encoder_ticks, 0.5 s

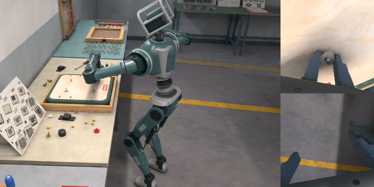R joints 130 103 -116 121 -90 106 -115, 293 -455 186, 0 0 -100, 71 70 0, 110. L joints 70 39 -76 103 75 -94 46, 448 152 83, 0 0 -100, -27 -96 0, 25. Torso joints 399. Base. Camera -706 1581 1030, 41 -76 -50, -87 -50 4
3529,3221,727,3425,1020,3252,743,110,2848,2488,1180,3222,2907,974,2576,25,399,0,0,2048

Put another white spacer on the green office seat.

3529,3221,727,3425,1020,3252,743,110,2847,2488,1180,3222,2906,975,2576,35,398,0,0,2048
